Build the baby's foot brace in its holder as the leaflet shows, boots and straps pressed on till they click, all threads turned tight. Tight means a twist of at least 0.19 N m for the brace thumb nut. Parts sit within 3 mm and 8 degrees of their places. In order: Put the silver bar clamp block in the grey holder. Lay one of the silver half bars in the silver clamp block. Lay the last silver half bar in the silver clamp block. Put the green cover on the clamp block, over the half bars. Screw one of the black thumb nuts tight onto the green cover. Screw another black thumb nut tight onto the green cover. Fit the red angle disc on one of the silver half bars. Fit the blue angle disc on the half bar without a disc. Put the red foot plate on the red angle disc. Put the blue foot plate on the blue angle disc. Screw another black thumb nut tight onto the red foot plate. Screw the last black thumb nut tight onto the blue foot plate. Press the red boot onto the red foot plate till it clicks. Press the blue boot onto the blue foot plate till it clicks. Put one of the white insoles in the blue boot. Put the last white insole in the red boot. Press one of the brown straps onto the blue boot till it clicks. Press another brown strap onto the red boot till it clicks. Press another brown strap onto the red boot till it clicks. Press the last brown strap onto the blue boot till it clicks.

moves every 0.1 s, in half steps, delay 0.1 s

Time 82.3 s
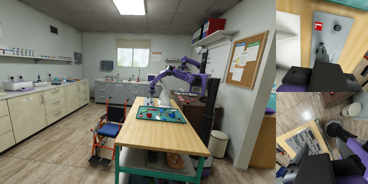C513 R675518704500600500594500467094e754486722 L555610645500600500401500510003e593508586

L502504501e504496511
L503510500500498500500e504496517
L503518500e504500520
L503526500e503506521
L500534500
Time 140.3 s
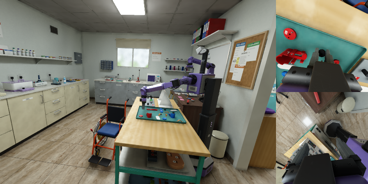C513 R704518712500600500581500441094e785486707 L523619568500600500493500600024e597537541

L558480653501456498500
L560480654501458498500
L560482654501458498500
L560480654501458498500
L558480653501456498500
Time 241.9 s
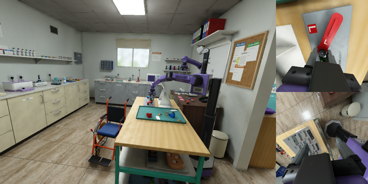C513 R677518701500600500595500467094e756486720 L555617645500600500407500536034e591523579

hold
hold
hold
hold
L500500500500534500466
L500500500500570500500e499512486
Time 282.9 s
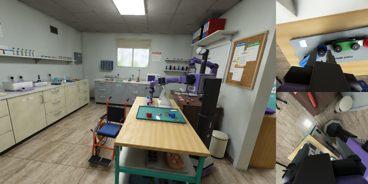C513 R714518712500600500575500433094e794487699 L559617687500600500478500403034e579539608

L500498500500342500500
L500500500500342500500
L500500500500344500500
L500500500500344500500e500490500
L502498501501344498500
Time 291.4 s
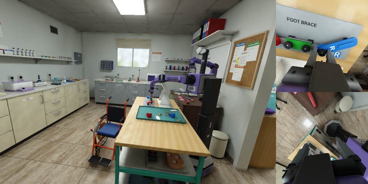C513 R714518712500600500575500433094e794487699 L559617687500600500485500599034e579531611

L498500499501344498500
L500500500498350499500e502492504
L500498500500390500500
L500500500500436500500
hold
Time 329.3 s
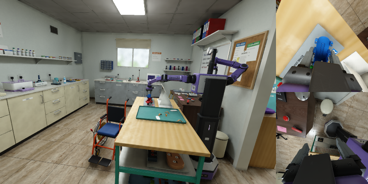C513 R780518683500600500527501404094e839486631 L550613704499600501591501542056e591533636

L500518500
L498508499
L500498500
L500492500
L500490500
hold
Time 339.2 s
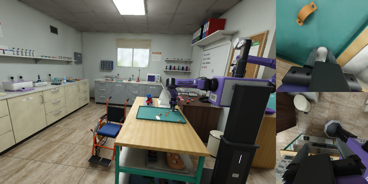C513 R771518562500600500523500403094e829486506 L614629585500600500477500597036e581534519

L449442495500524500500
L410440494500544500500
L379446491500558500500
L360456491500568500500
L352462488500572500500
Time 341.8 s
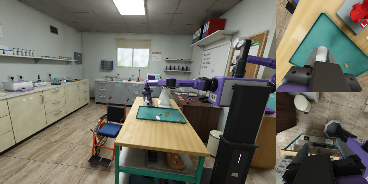C513 R771518564500600501523501403094e829486508 L530600582500600501593500538036e580533515

B532500502
B539500502
B546500502
B552500502
B557500503
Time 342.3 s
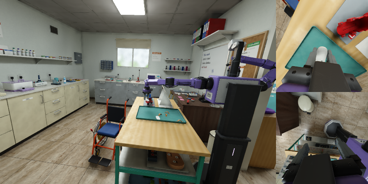C513 R773518584500600500524500403094e831486525 L532601600500600500592500538036e581533531

B562500503
B567500503
B570500503
B572500503
B574500503
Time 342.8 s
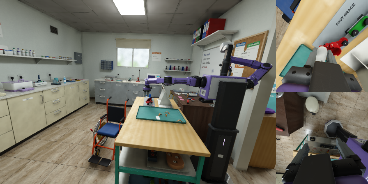C513 R776518618500600500525500403094e834486559 L535601632500600500592500539036e585533563

B576500503
B576500503
B576500503
B575500503
B573500503
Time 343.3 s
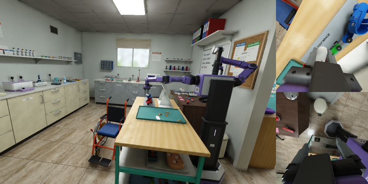C513 R779518658500600500525500403094e838486599 L538601670500600500592500540036e588533600

B570500503
B566501503
B562501503
L500500497 B558500501
B553500500
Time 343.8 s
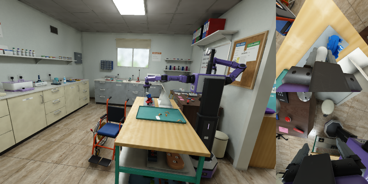C513 R781518693500600500527500404094e841486636 L539601702500600500591500541036e591533633

B547500501
B540500502
B533500501
B526500501
B519500501
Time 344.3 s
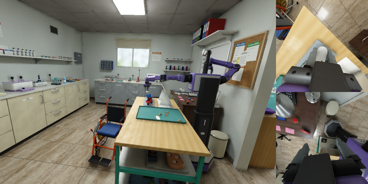C513 R782518716500600500527500404094e842486662 L541601724500600500591500541036e593533659

B512500500
hold
hold
hold
hold
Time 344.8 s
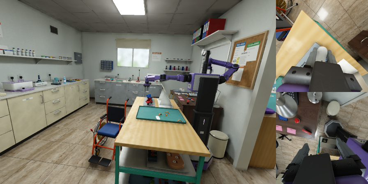C513 R783518719500600500527500404094e843486665 L541601727500600500591500542036e593533662

hold
hold
L500518500
L497536497
L495550496
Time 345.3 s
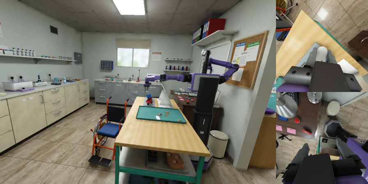C513 R783518719500600500527500404094e843486665 L541602727500600500591500541036e593533662

L496550499
L497538500
hold
hold
hold
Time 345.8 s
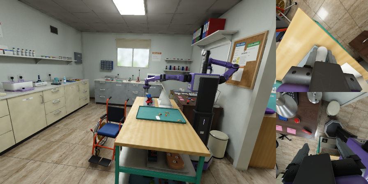C513 R783518719500600500527500404094e843486664 L541610727500600500591500541036e594534665

hold
hold
L498502499500498500500
L498506499
L500516497
L500524497
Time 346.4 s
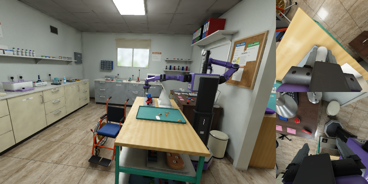C513 R783518718500600500527500404094e843486665 L540610726500600500591500542036e594534665

L501530498
L501530498
L507522482
L516512466
L522504453
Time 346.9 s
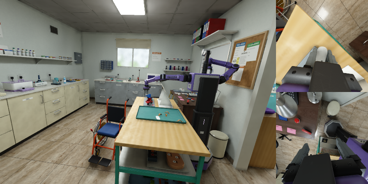C513 R783518719500600500527500404094e843486665 L541615726500600500591500542036e594534666

L525498450
L519498463
hold
hold
L501500498
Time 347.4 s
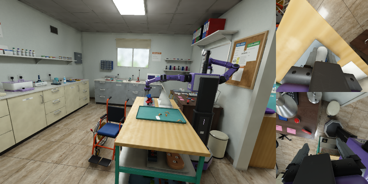C513 R783518718500600500527500404094e843486665 L544616718500600501591500542036e593535654

hold
hold
L501500498500500500510
L500500500500500500507
hold
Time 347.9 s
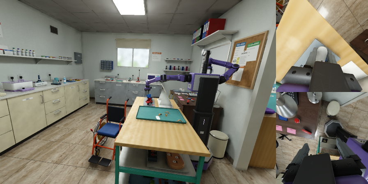C513 R783518718500600500527500404094e843486665 L545616717500600500591500542046e593535654

hold
L495500509
L488500524
L480500541
L476500553
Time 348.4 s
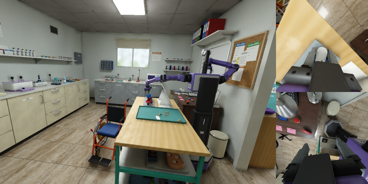C513 R783518718500600500527500404094e843486665 L544616719500600500591500542043e593535656

L486500554
L506498545
L524498531
L533498520
L533498507
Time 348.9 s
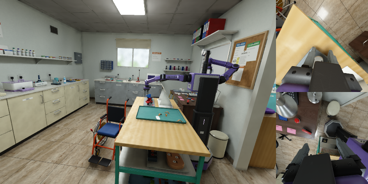C513 R782518719500600500527500404094e843486665 L543616728500600500591500542043e594534667

L526500491
L522500477
L519500466
L517500462
L517498462
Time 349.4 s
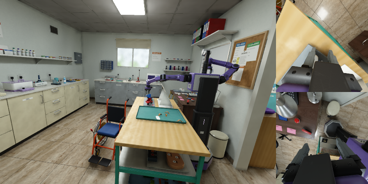C513 R783518719500600500527500404094e843486665 L548616726500600500591500542043e593534660

L515500471
L510500482
L504498495
L497496503
L496496507
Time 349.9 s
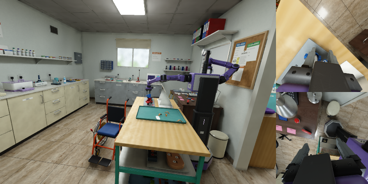C513 R783518718500600500527500404094e843486665 L550616721500600500591500542043e593535653

hold
hold
hold
hold
L500486500500500500506
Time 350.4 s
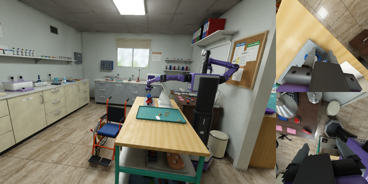C513 R783518718500600500527500404094e843486665 L550615722500600500591500542043e593535655

L500468500
L500444500
L501428498
L501430498
L500442497
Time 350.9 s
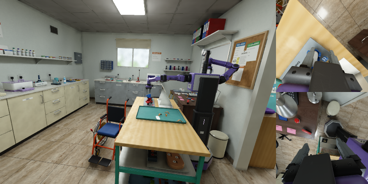C513 R783518718500600500527500404094e843486665 L550607722500600500591500542049e593535652

L500464500
hold
hold
hold
hold
B500500503
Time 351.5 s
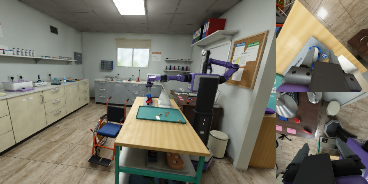C513 R783518718500600500527500404094e843486665 L550601722500600500591500542049e593534651

B501500510
B503500521
L497500497 B504500533
B505500543
R496500502 L497502497500498500500 B506500553
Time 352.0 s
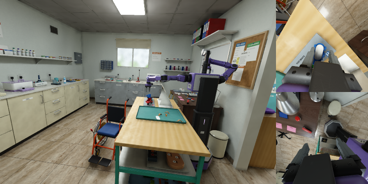C513 R778518722500600500532500405094e841487671 L546601714500600500588500547049e592534645

L498500496 B507500561
B508501569
L500500497 B509501575
B510501579
B510501582
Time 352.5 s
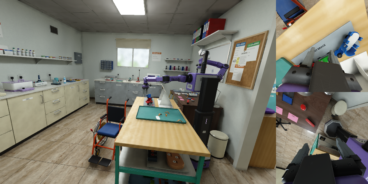C513 R756518735500600500552500415094e829486700 L532601674500600500575500566049e593535618

B510501584
L500500497 B510501584
B510501581
B509501578
R500500500 B509501573
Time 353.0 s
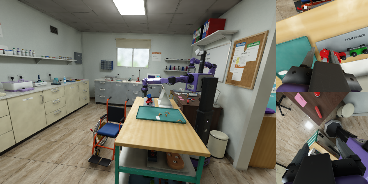C513 R721518745500600500577500436094e798486738 L528601615500600500550500587049e606535579

L502498501 B508501567
B507501560
L500498503 B506500551
R503500500 B505500541
L500500503 B503500530
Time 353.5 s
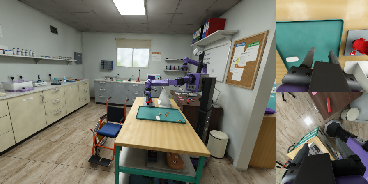C513 R698518746500600500588500453094e779486752 L535601579500600500531500595049e617535562

L500500503 B502500520
R504500501 L500500503
L499498504
hold
hold
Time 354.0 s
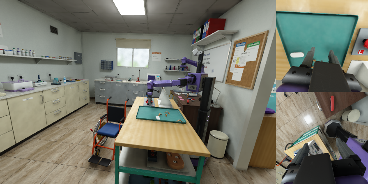C513 R691518745500600500591500459094e771486756 L539601569500600500525500597049e621534556

hold
hold
L506504487500486500500
L514510472500468500500
L526522446500438500500
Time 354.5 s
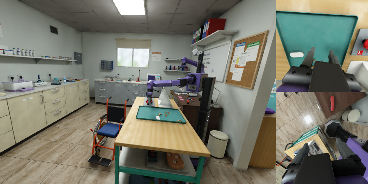C513 R691518745500600500591500459094e772486756 L539601568500600500520500598049e622535556

L534532424500414500500
L541540406500396500500
L543542397500386500500
L546542394500382500500
L547540393500380500500
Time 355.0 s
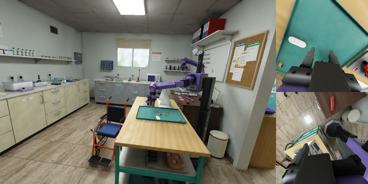C513 R692518745500600500591500459094e772486756 L546608553500600500462500592049e627535552

L547540393500380500500
L547538393500380500500
L546538397500384500500e521502491
L544536403500390500500e514506493
L535528419500408500500
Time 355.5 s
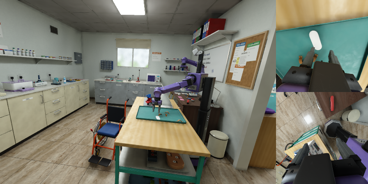C513 R692518745500600500591500459094e772486756 L555616532500600500406500535049e632534549

L525520440500432500500
L516510463499460502500
L507504482499480502500
hold
hold
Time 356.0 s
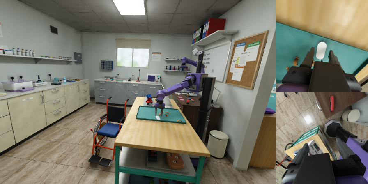C513 R692518745500600500591500459094e772486756 L559619522500600500400500498049e633535549

hold
L501520498
L503540500
L503556500
L500556500
L498540499
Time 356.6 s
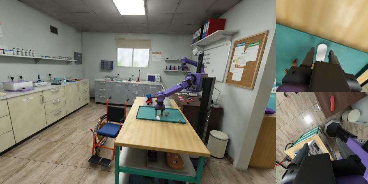C513 R692518745500600500591500459094e772486756 L560624522500600500400500497049e632536550

L500522500
L500508500500500500500
hold
hold
hold
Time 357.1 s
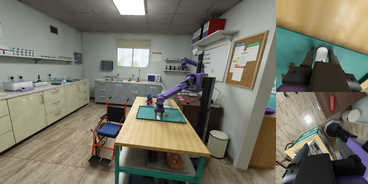C513 R692518745500600500591500459094e772486756 L560629522500600500400500497049e630538551

L500500500500500500460
L500500500500500500460
L500498500500500500463
hold
L500488500
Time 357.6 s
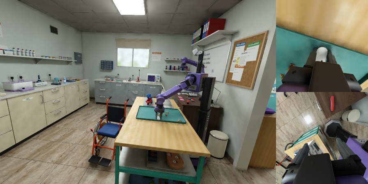C513 R692518745500600500591500459094e772486756 L560629522500600500400500497036e629538551

L500470500
L495452522500504500500
L483442559500512500500e520480486
L468444602500522500500
L456452631500528500500
